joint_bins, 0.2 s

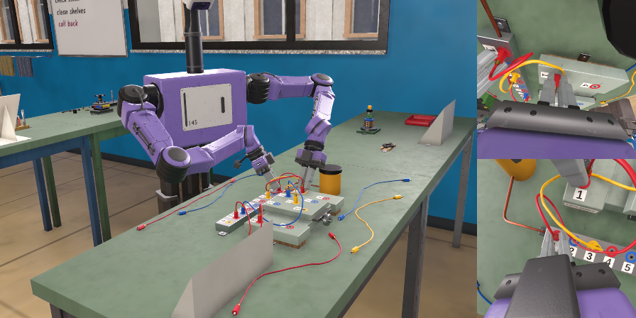R joints 57 0 83 112 -119 -98 92, 282 181 47, 33 38 -87, 76 -65 0, 12. L joints 70 87 86 132 -79 -53 -12, 389 225 68, 20 -46 -86, 91 40 -1, 12. Torso joints 832. Base. Camera 1517 -715 605, -82 49 -29, 52 85 -3

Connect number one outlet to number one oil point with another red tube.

128 128 128 128 128 128 128 74 128 128 128 128 129 129 127 74 128 128 128 128
